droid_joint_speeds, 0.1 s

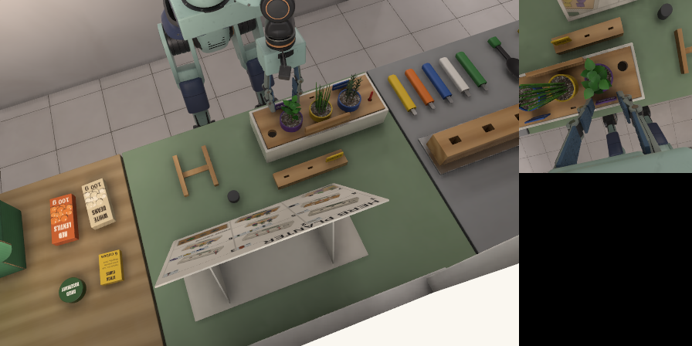R joints 53 48 84 126 116 -60 67, 429 74 97, 13 -1 -99, -1 -100 1, 53. Torso joints 354. Base. Camera 950 -140 891, -40 10 -91, 35 94 -5

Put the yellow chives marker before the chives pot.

[0.20, -0.15, 0.38, -0.13, 0.36, -0.24, -0.21, 0.62, 0.000, 0.000, 0.000, 0.00]
